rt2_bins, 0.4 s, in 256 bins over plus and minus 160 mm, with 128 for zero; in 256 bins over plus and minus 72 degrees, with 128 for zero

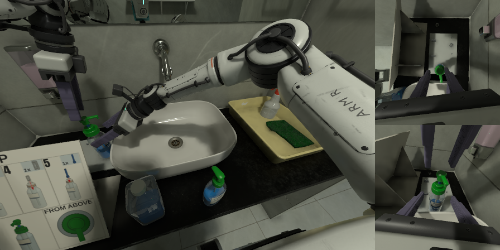R 542 198 129, 14 84 -53, 99 -16 1, 88. L 538 222 237, -4 26 -96, 99 17 1, 46. Base. Camera 151 -22 460, 72 -19 -67, -26 -97 0

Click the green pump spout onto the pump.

0 123 93 150 128 128 128 81 88 135 140 128 128 128 163 128 128 128
